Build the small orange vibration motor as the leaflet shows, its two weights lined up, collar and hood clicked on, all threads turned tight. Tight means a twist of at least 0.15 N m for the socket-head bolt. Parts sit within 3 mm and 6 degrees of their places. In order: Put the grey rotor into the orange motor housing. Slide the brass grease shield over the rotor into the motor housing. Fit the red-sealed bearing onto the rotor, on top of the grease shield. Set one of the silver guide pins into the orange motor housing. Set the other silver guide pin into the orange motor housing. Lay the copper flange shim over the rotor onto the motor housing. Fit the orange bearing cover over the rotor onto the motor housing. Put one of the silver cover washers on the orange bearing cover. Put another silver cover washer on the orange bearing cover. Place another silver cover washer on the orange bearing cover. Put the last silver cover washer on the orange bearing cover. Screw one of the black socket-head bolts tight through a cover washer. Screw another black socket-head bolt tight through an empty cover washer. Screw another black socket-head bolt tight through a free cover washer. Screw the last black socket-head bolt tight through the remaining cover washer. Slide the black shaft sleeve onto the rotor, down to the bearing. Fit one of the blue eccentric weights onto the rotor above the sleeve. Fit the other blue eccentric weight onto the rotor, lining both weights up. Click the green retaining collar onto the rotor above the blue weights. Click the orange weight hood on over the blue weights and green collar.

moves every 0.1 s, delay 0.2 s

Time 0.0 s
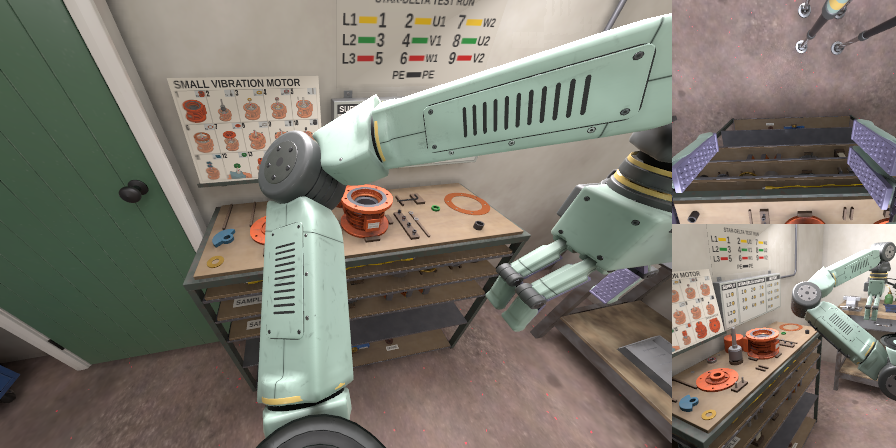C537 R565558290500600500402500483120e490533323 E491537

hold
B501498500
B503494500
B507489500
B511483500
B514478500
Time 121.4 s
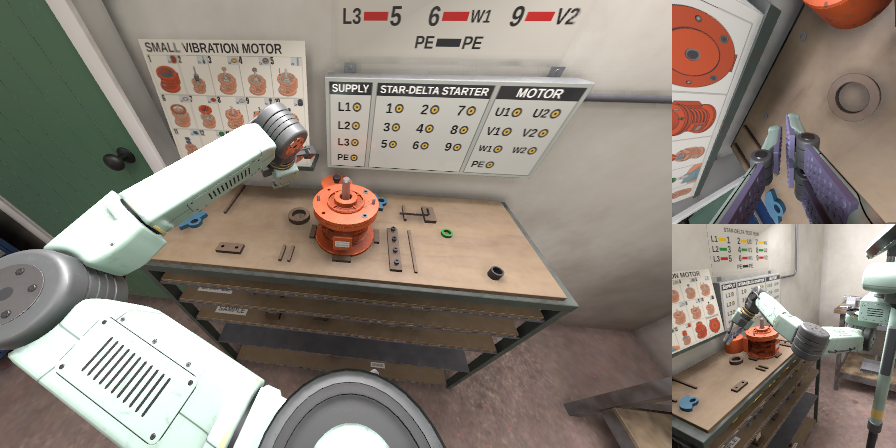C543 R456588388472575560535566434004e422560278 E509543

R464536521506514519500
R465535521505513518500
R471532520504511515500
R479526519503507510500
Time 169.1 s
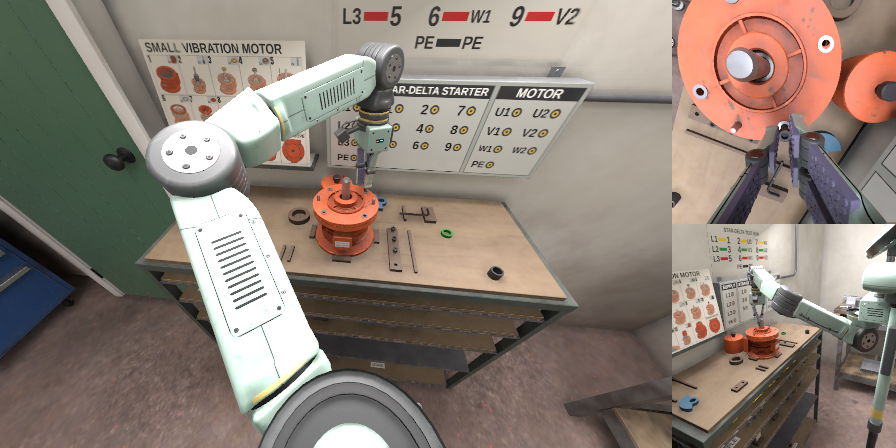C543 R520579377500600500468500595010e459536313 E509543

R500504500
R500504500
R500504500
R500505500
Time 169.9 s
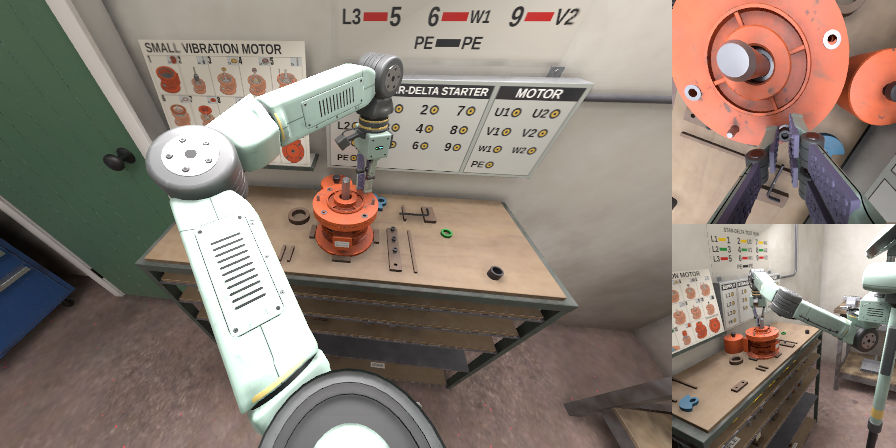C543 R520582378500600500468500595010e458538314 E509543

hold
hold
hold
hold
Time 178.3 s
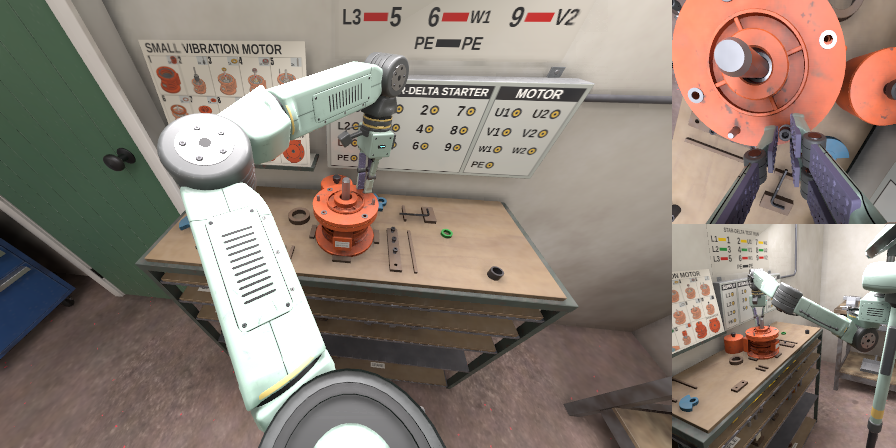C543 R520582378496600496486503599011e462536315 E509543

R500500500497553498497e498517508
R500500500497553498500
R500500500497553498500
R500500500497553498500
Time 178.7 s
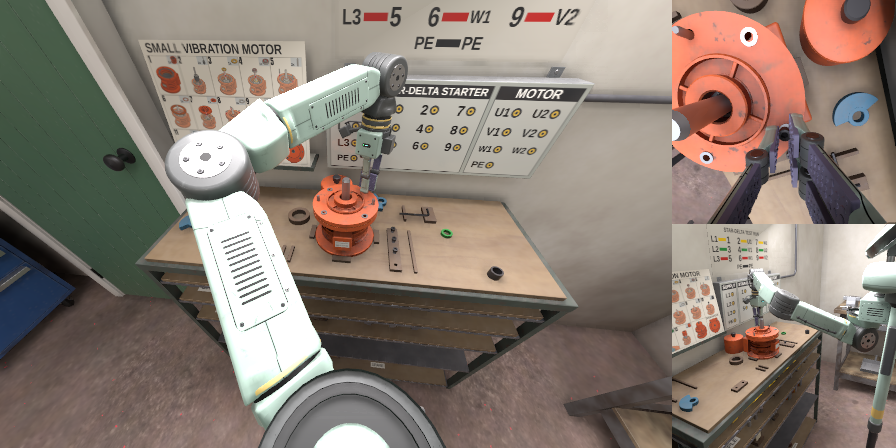C543 R520582378496600496561506579009e461543318 E509543

R500500500497553498500
R500500501497553498500e500504502
R500500501497553498500e500499500
R500500500498554498500
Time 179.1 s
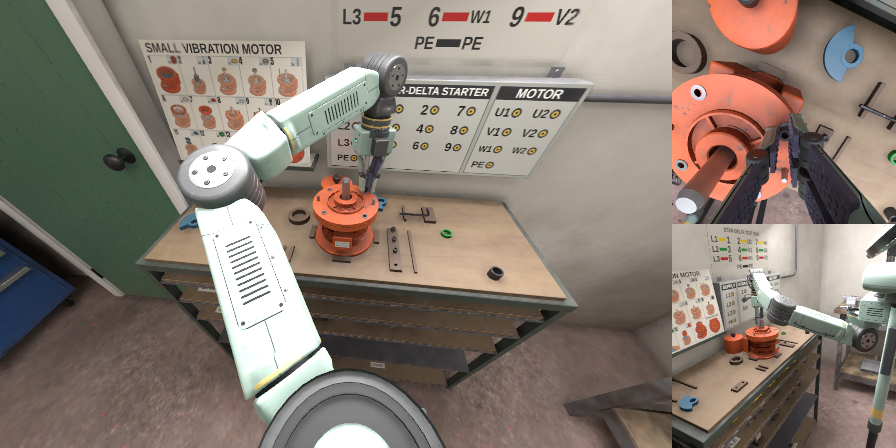C543 R520582378496600496599505511009e461546320 E509543

R501500501497554498500e500501500
R501500500497553498500e501497499
R501500500497554498500
R501500500497554498500e500501500
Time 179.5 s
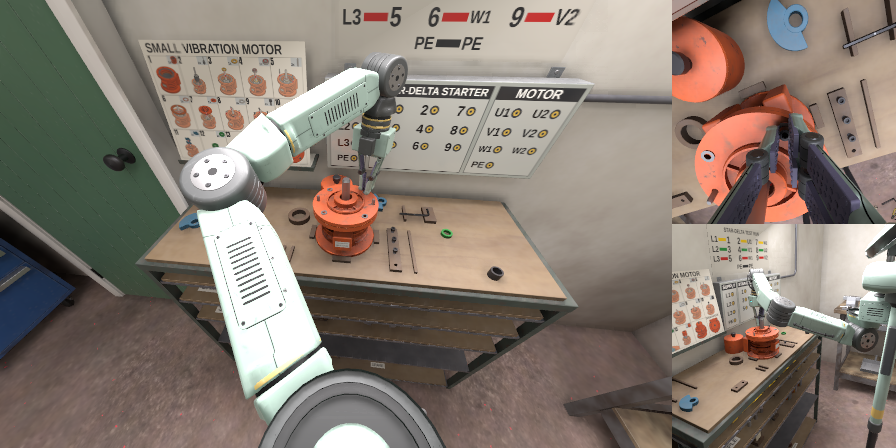C543 R520582378495600496577501436009e461546320 E509543

R501500500497554498500e500498499
R501500500497553498500
R501500500497553498500e501500500
R501500500497553497500e500497499
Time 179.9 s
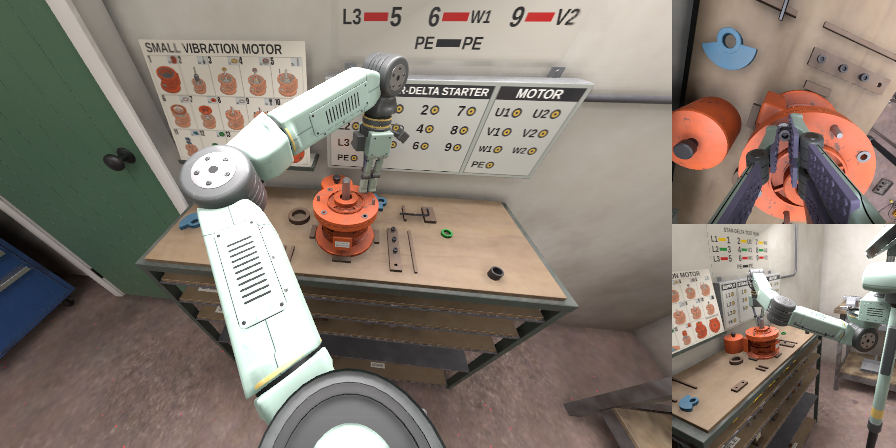C543 R520582378495600497507497400009e461547320 E509543

R501500500497553498500
R501500500497553498500e501500501
R501500500497554498500e501497499
R501500500497554498500
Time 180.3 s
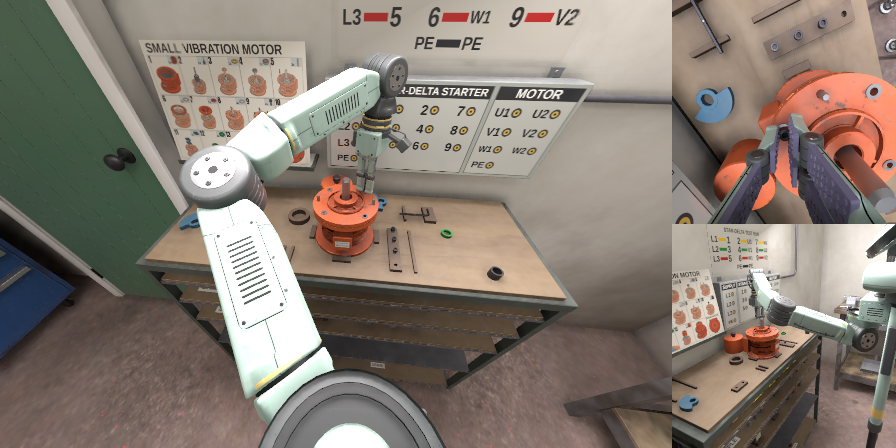C543 R520582378495600497434494425009e461547320 E509543

R501500500497553498500e500501500
R501500499497553498500e500498499
R500500499497553498500
R500500500497550498500
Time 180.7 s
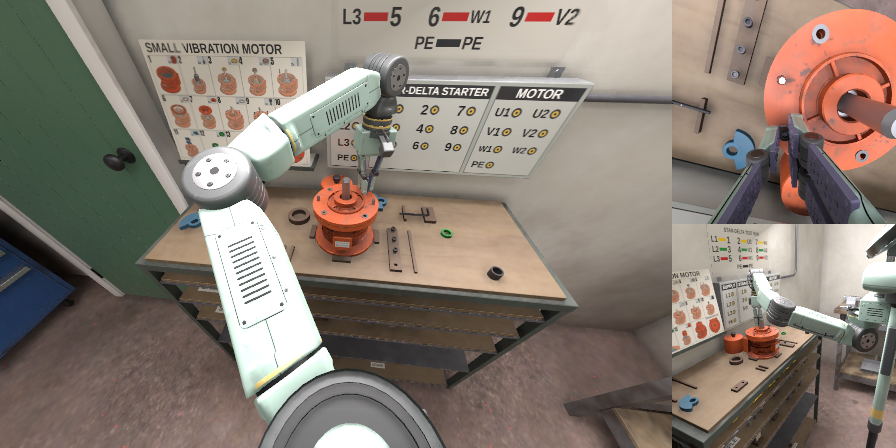C543 R520582378495600496400495496009e461546320 E509543

R500500500498532498500
hold
hold
R501500500500500500500
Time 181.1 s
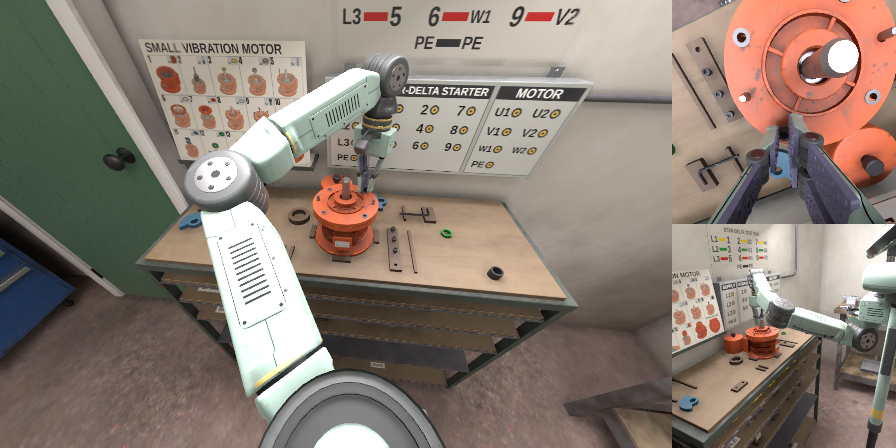C543 R520582378496600496414498551009e461549321 E509543

R501500500500496500507
R501500500501476501500
R501500500502455502500
R500500500502445503500e501485494
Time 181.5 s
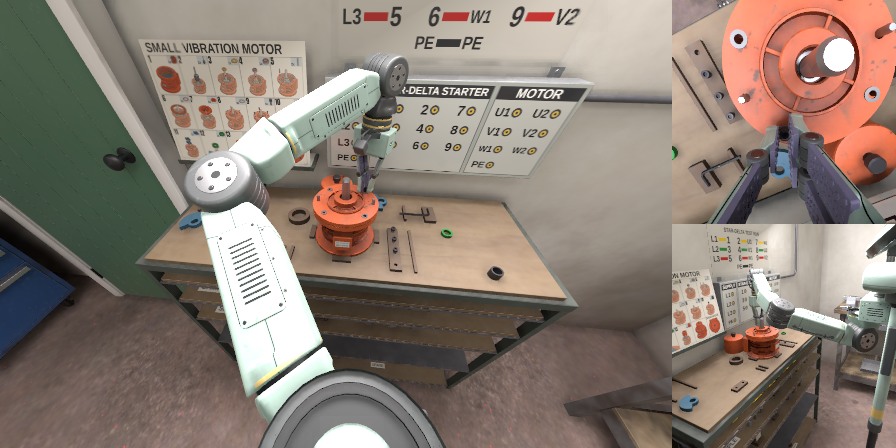C543 R520582378496600496411498545012e461548320 E509543

R499500501503443503500
R499500501503442503500
R500500501503444502500
R499500501503444502500
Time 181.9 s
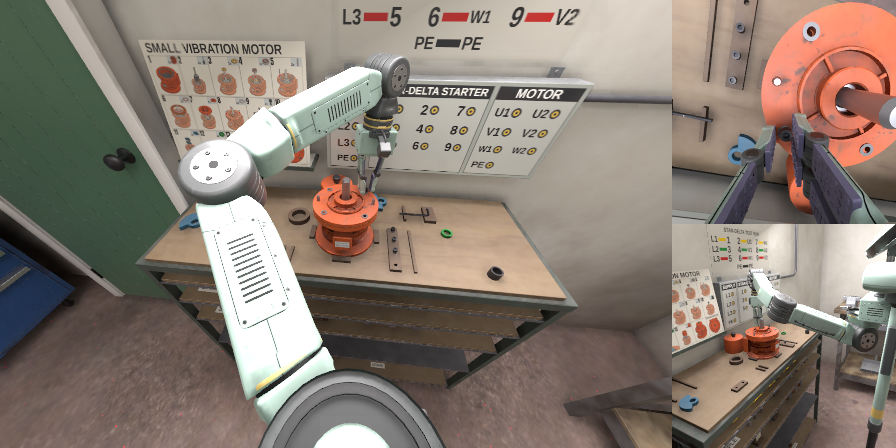C543 R520582378494600496407493465016e462542318 E509543

R499500500503443503500
R500500500503443503500e502493497
R500500500503443503500e501496498
R499500500503444503500e501498499
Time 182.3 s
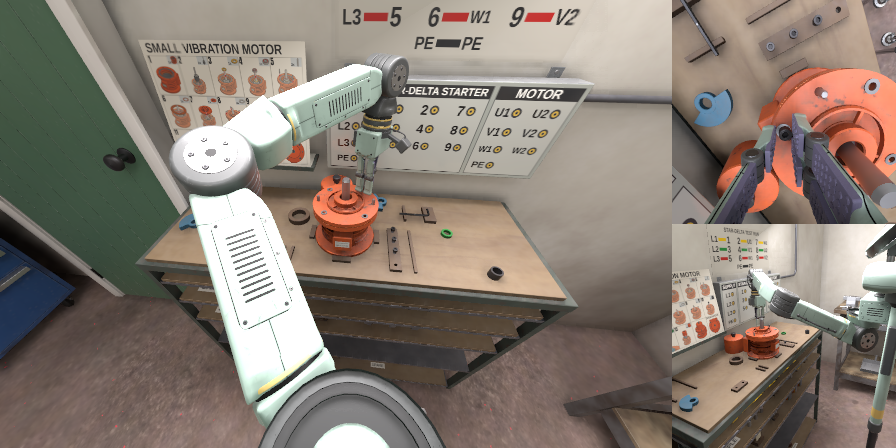C543 R520582378494600495466493406016e463538316 E509543

R499500500504443503500e500500500
R500500499504442503500
R500500499503442503500e501500501
R500500500503444503500
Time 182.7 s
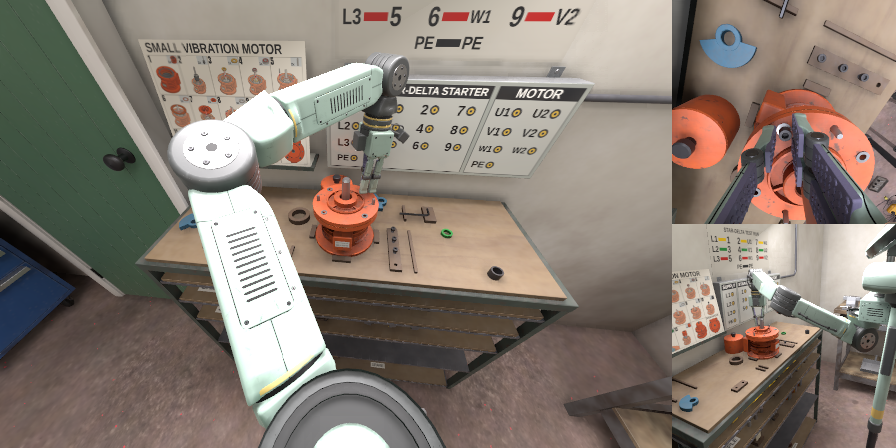C543 R520582378494600495549499413016e463536316 E509543

R500500500504442504500e501502502
R499500499504442504500
R500500499504443504500e500503502
R500500500504443504500
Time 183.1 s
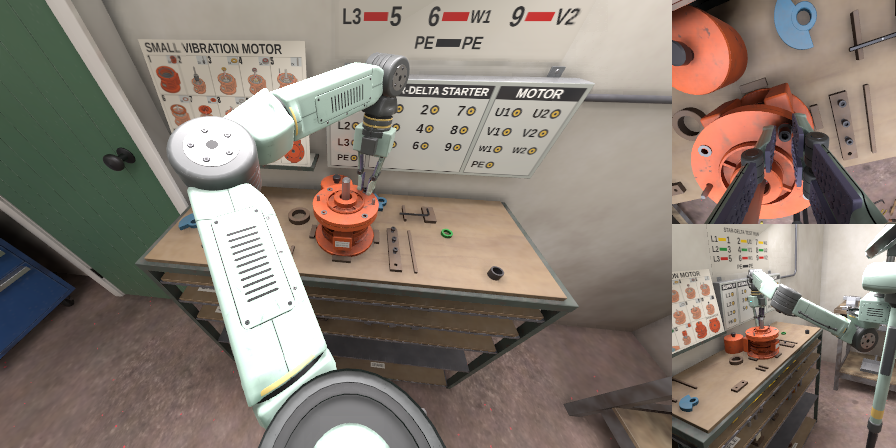C543 R520582378493600494598506480016e464536316 E509543

R501500500504442503500e501501501
R500500499504443503500e500501501
R500500500504443504500e501499500
R500500500504443504500e502500501
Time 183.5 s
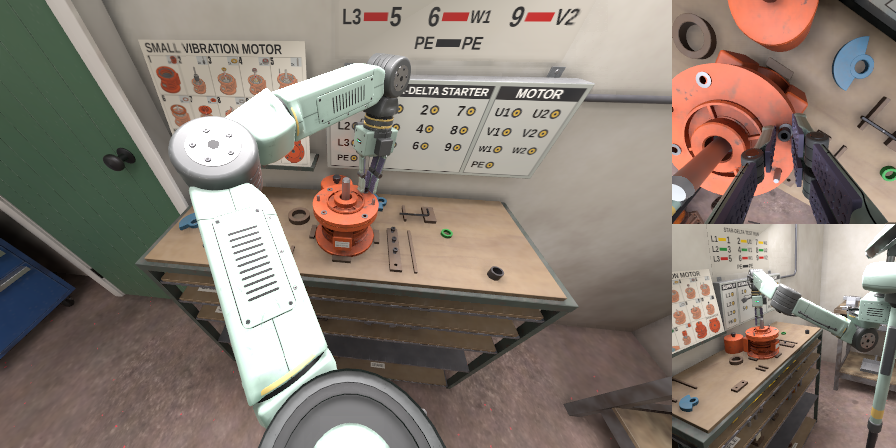C543 R520582378493600494578509562016e464536316 E509543

R501500500504443504500
R501500500504443504500e503495498
R501500500504447504500e501499501
R500501500503467503500
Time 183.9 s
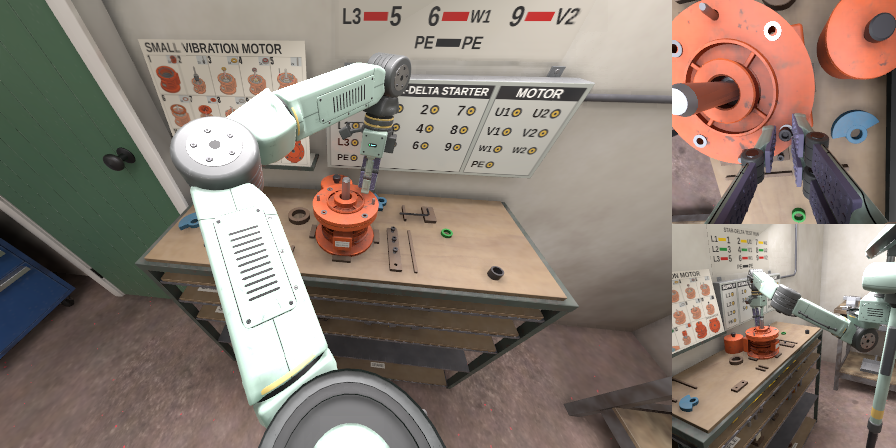C543 R520582378492599493503507600016e465535316 E509543

R500500500501488501500
hold
R500500500
R500501500500504500492
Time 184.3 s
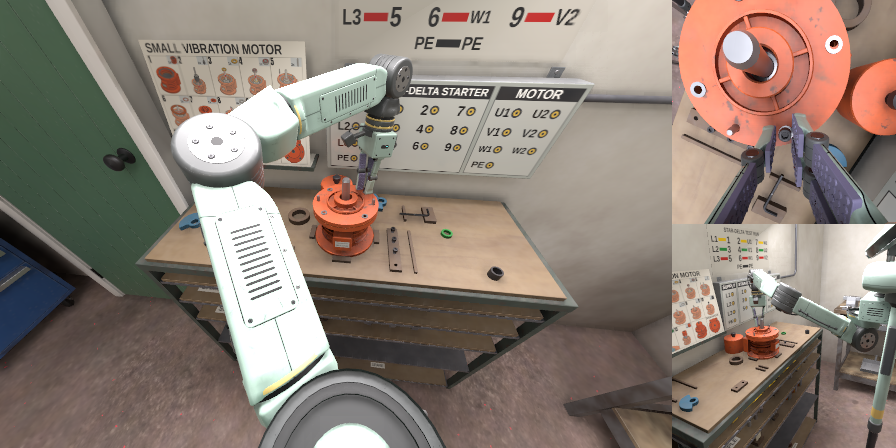C543 R520582378492599493463503593016e465535316 E509543

R500500500498522499500
R499500500496542497500
R500500499495552496500
R500500500495554496500
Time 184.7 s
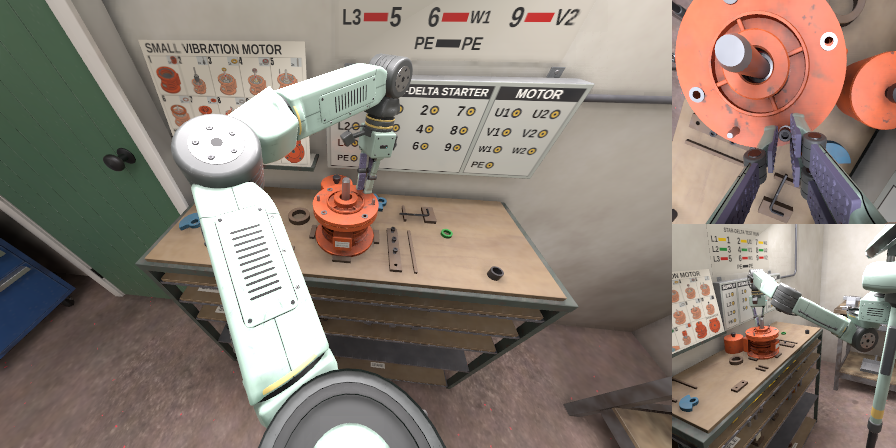C543 R520582378492599493484506599011e464537317 E509543

R500500500496553497497
R499500500496553496497e498514506
R499499500495553496497
R500499500495553497500
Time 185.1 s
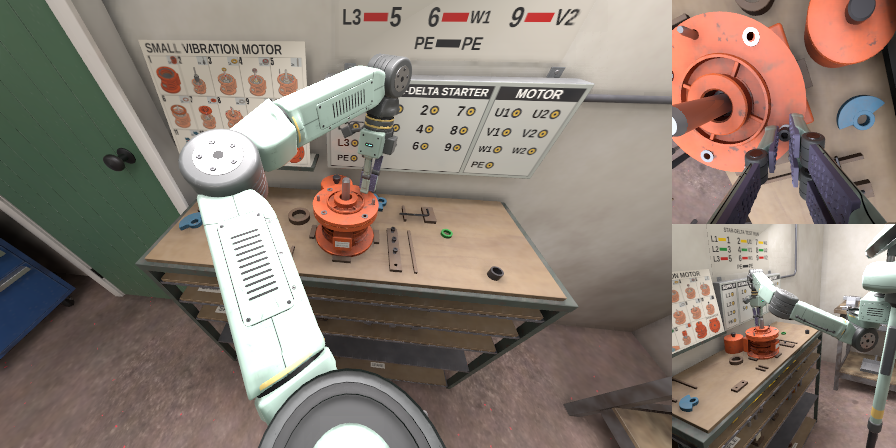C543 R520582378491599494561510579011e463543319 E509543

R500500500495553497500e501505503
R500500500495553497500e501500501
R500500500495552497500
R500500501495553496500e501500501
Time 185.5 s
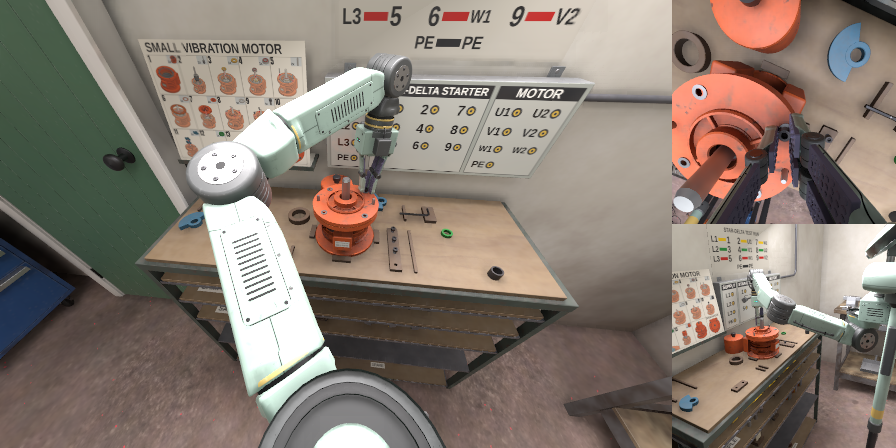C543 R520582378492599494599509511011e463545320 E509543

R500500501495553496500e501497499
R500500501495553497500
R501500501495553497500e501500501
R501500500495554496500e500497499
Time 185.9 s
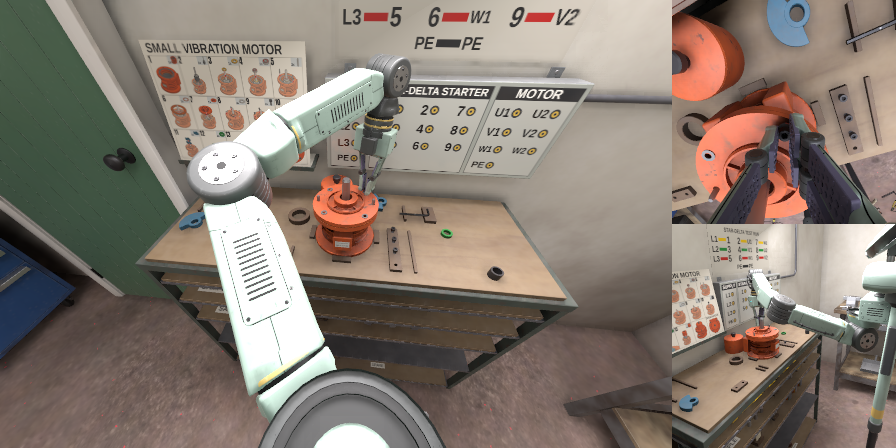C543 R520582378492599493577502437011e464546321 E509543

R501500500496553496500
R501500500495554496500e500501500
R501500500495553496500e501498499
R501500500495553497500
